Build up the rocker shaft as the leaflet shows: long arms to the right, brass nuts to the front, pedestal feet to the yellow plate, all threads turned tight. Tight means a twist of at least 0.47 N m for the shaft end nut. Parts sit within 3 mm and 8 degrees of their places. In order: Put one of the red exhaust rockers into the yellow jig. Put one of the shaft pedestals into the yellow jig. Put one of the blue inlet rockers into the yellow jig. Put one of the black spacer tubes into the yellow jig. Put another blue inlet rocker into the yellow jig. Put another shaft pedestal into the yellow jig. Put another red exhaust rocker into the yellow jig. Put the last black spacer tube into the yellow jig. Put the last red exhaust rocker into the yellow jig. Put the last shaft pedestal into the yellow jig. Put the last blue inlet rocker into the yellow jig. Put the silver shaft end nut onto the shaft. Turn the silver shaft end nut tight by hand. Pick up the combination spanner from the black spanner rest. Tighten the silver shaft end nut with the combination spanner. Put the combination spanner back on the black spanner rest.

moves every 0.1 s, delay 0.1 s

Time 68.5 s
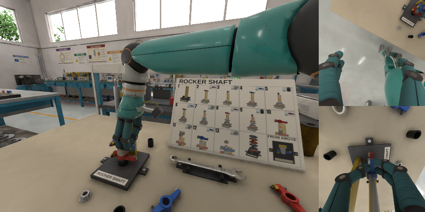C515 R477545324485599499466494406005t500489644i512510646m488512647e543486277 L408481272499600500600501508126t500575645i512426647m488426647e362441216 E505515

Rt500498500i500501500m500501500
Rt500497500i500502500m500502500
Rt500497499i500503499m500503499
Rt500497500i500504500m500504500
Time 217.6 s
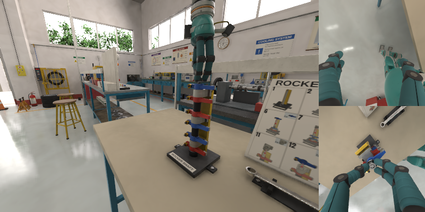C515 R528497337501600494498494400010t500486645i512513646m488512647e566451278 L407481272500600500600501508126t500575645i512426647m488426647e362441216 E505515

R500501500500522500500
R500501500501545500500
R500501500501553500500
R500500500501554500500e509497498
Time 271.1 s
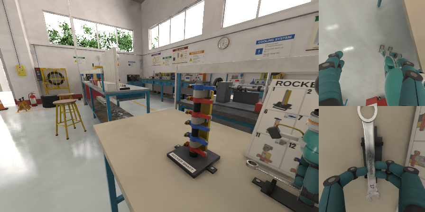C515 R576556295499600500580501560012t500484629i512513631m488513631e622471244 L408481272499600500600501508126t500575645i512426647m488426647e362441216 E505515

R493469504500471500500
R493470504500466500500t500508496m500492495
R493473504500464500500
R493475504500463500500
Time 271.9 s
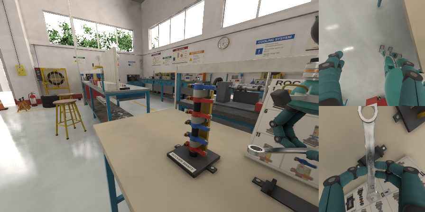C515 R570532299499600500486500599012t500484629i512513631m488512631e621461246 L407481272499600500600501508126t500575645i512426647m488426647e362441216 E505515

R494480503499464500500e496490503
R494479504500464501500e496492503
R494481504500463501500
R494480504500463500500
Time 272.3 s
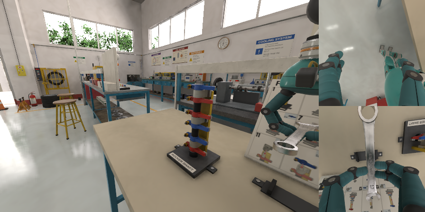C515 R567524300498600499436499577012t500484629i512513631m488512631e619457247 L408481272499600500600501508126t500575645i512426647m488426647e362441216 E505515

R493480504500464500500
R492480505501464500500
R492480505500463501500
R491480505500463501500
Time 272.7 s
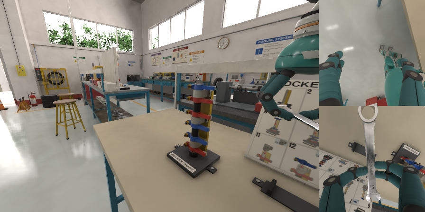C515 R564515302498600499405498532012t500484629i512513631m488512631e617456250 L408481272499600500600501508126t500575645i512426647m488426647e362441216 E505515

R490479506501463500500e492492508
R488479507501464500500e490492510
R486480508500465500500e488494511
R481480512500465501500
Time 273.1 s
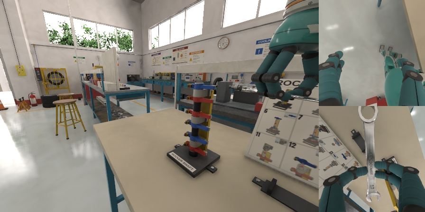C515 R559506305497600499403497477012t500484629i512513631m488512631e613453254 L407481272499600500600501508126t500575645i512426647m488426647e362441216 E505515

R477482514501467501500
R479489513501476500500
R483494511501487500500
R489499508500495500500
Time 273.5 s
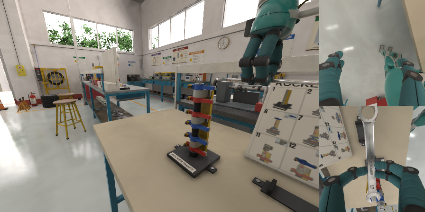C515 R550501311497600499417497444012t500484629i512513631m488512631e605452261 L408481272499600500600501508126t500575645i512426647m488426647e362441216 E505515

R493502505
R494504504
R494504505
hold
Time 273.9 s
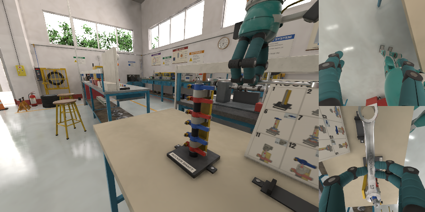C515 R547502313497600498418497443012t500484629i512513631m488512631e602453263 L408481272499600500600501508126t500575645i512426647m488426647e362441216 E505515

hold
hold
R500500500
R500501501
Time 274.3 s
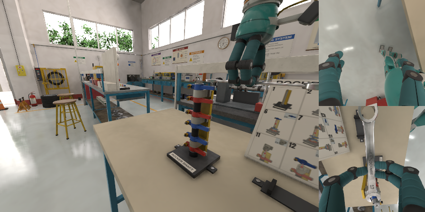C515 R547502313497600499418497443012t500484629i512513631m488512631e602453264 L408481272499600500600501508126t500575645i512426647m488426647e362441216 E505515

R499502502500499499500
R498501503
R497500503
R496500503
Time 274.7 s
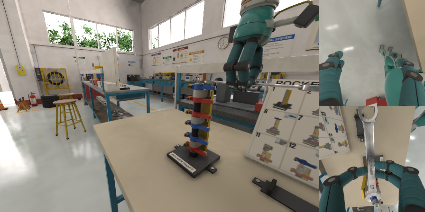C515 R546503314498600499418497443012t500484629i512513631m488512631e601454264 L407481272499600500600501508126t500575645i512426647m488426647e362441216 E505515

R496500503
R496499503
R496499503
R496500503
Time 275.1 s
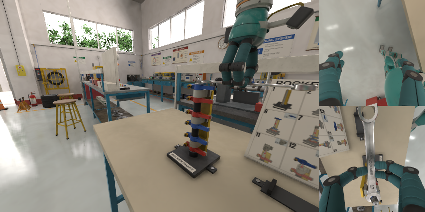C515 R544503316498600499418497443012t500484629i512513631m488512631e599454266 L407481272499600500600501508126t500575645i512426647m488426647e362441216 E505515

R496500504
R495500504
R495500503
R496500503
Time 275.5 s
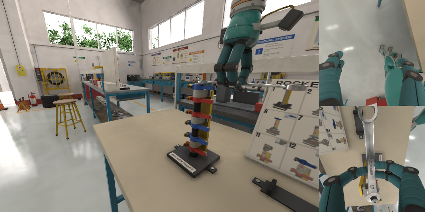C515 R542503317498600498418497443012t500483629i512513631m488512631e596454267 L408481272499600500600501508126t500575645i512426647m488426647e362441216 E505515

R496501503
R496501503
R496500503
hold
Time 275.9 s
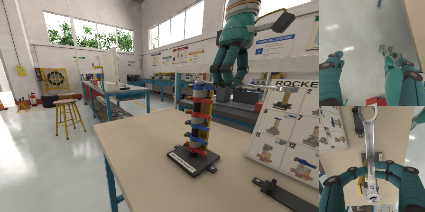C515 R541504319498600498418497443012t500483629i512513631m488512630e595454268 L408481272499600500600501508126t500575645i512426647m488426647e362441216 E505515

R499500501
hold
hold
R496499498500505500500
R493499496500511500500e498495500
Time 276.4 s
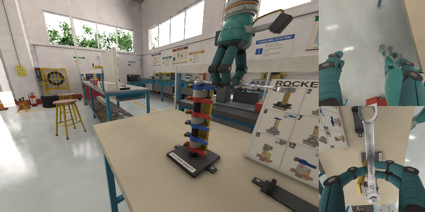C515 R540504319498600499416497445012t500483629i512513631m488512630e594454268 L408481272499600500600501508126t500575645i512426647m488426647e362441216 E505515

R490499495500514500500
R490499495500514500500
R489500496500513500500
R489500497500513500500
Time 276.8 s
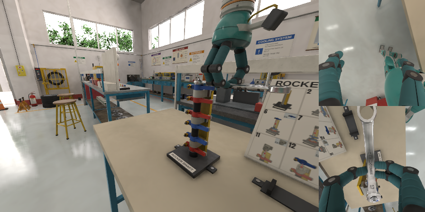C515 R536504317498600499407497463012t500483629i512512631m488512630e593453269 L407481272499600500600501508126t500575645i512426647m488426647e362441216 E505515

R489500497500514500500
R489500498500514501500
R489500498500513501500
R489499499500513500500
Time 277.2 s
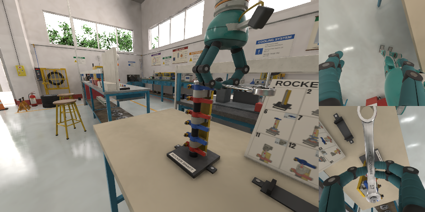C515 R532504315497600499402497483012t500483629i512512631m488512630e592453270 L408481272499600500600501508126t500575645i512426647m488426647e362441216 E505515

R489499500500514500500
R489499500500514500500
R489500501500514500500e492495503
R489500501500514500500
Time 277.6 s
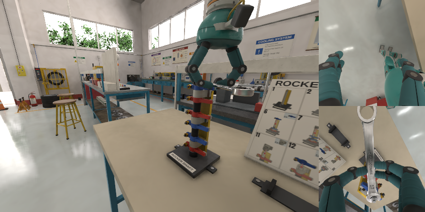C515 R528504315497600500400497504012t500483629i512512630m488512630e589452271 L408481272499600500600501508126t500575645i512426647m488426647e362441216 E505515

R488499502501513500500
R489499502501512500500
R493499502500508500500
hold
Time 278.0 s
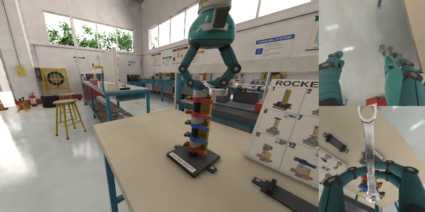C515 R524504315497600501402497520012t500483629i512512630m488512630e586451272 L408481272499600500600501508126t500575645i512426647m488426647e362441216 E505515

hold
R499500501
R498500501500501500500
R495500502500506500500
R491499503500511500500
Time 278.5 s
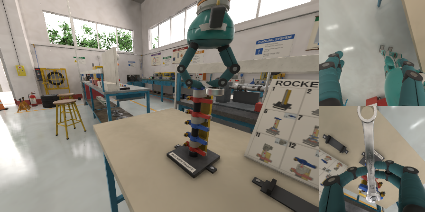C515 R524504315497600501403497523012t500483629i512512630m488512630e585451272 L408481272499600500600501508126t500575645i512426647m488426647e362441216 E505515

R489499504500514500500
R489500505501515500500
R489500506501515500500
R489499506500515500500
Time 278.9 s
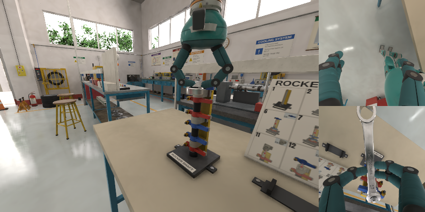C515 R520504317497600501408497540012t500483629i512512630m488512630e582451273 L407481272499600500600501508126t500575645i512426647m488426647e362441216 E505515

R489499507500515500500e488496503
R490500508500515500500e488495503
R490500508501515500500i500493496m500494497e488497503
R491499508501515500500
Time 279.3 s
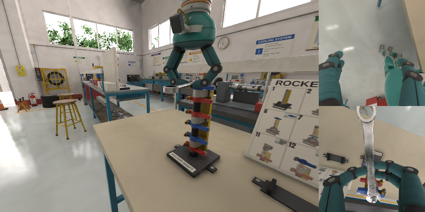C515 R516504319498600502421497561012t500483629i512512630m488512630e576449275 L408481272499600500600501508126t500575645i512426647m488426647e362441216 E505515

R491499509500515500500
R492500510500514500500
R492499510501515500500
R493499510501515500500
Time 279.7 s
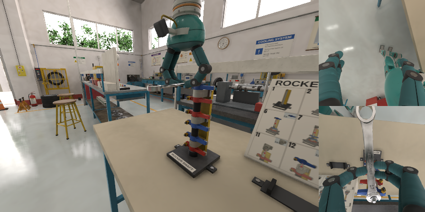C515 R512503322498600502436497577012t500483629i512512630m488512630e571449276 L408481272499600500600501508126t500575645i512426647m488426647e362441216 E505515

R493500511500515501500
R493500512500515501500
R494499512501515500500
R495499512501515500500
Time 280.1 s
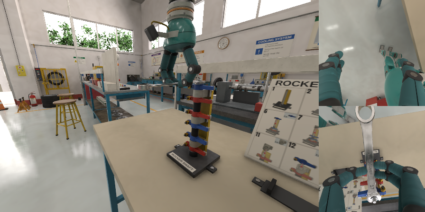C515 R510504326498600502455497589012t500482629i512511630m488512630e566450277 L408481272499600500600501508126t500575645i512426647m488426647e362441216 E505515

R496499513501515500500
R497500512500514500500
R498500509500508500500
R499500505501503500500
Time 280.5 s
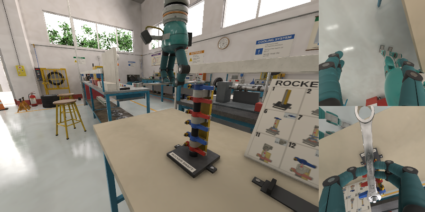C515 R508504330499600503474497596012t500482629i512511630m488512630e562450278 L408481272499600500600501508126t500575645i512426647m488426647e362441216 E505515

R500499503e498496499
Re498496499
hold
hold
